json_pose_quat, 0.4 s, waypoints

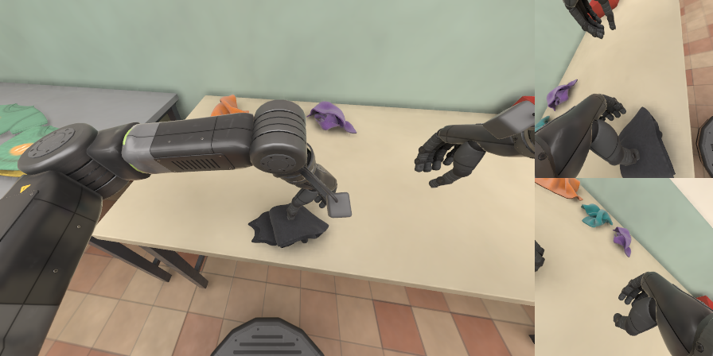R 446 -326 137, 0 0 -100, 100 -1 0, 25, tips 15 27 124, 21 67 125, 4 67 125, -13 68 121, -28 69 110. L 416 -91 56, -6 12 -99, -49 86 13, 70, tips 14 -4 124, 21 -89 126, 4 -89 125, -13 -90 121, -28 -91 108. Base. Head 0 34. Camera 205 -2 400, 66 0 -75, 0 -100 0
{"right": {"position": [0.446, -0.326, 0.137], "rotation": [0.001, 0.710, 0.704, -0.001], "gripper": 0.025, "thumb": [0.015, 0.027, 0.124], "index": [0.021, 0.067, 0.125], "middle": [0.004, 0.067, 0.125], "ring": [-0.013, 0.068, 0.121], "little": [-0.028, 0.069, 0.110]}, "left": {"position": [0.416, -0.091, 0.056], "rotation": [0.014, 0.255, -0.965, -0.064], "gripper": 0.070, "thumb": [0.014, -0.004, 0.124], "index": [0.021, -0.089, 0.126], "middle": [0.004, -0.089, 0.125], "ring": [-0.013, -0.090, 0.121], "little": [-0.028, -0.091, 0.108]}, "base": [0.000, 0.000, 0.000], "head": [-0.001, 0.601]}

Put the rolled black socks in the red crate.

{"right": {"thumb": [0.015, 0.026, 0.125], "index": [0.021, 0.068, 0.125], "little": [-0.027, 0.070, 0.110]}, "left": {"position": [0.415, -0.089, 0.032], "rotation": [0.015, 0.255, -0.965, -0.060], "thumb": [0.015, -0.004, 0.124], "little": [-0.027, -0.092, 0.108]}, "head": [-0.002, 0.601]}
